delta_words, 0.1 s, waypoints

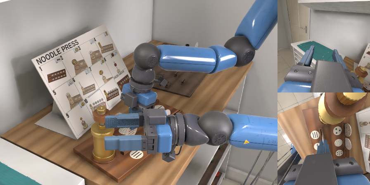R -9 563 776, -17 98 -7, -76 -8 65, 1. L -53 401 524, -100 0 -7, -7 1 100, 63. Base. Camera 670, 1 50 86, 100 -1 0

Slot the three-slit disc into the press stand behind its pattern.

R left 4 down 7 near 10 tipaway 0 close 1 L right 0 tipaway 0 B501500500
